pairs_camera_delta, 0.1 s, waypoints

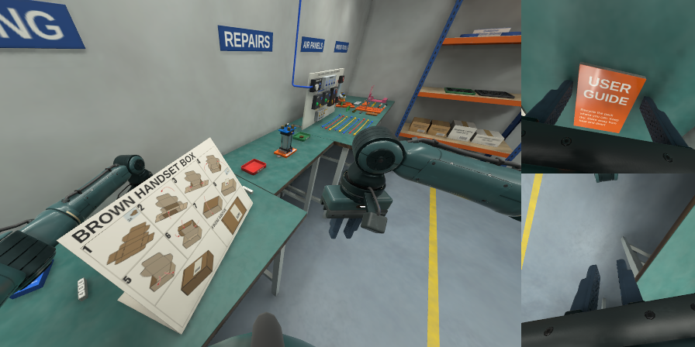R 182 133 394, 0 82 58, -100 1 -1, 24. L -378 122 676, 11 71 69, -82 -33 47, 89. Base. Camera 499, 0 -82 -57

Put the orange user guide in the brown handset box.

R: position x=+0 y=+0 z=+0 | L: position x=+0 y=+1 z=+0 rotation rx=+0.1 ry=+0.3 rz=+0.4 grip=-6 | base forward=+0 left=+0 turn_left=+0.0
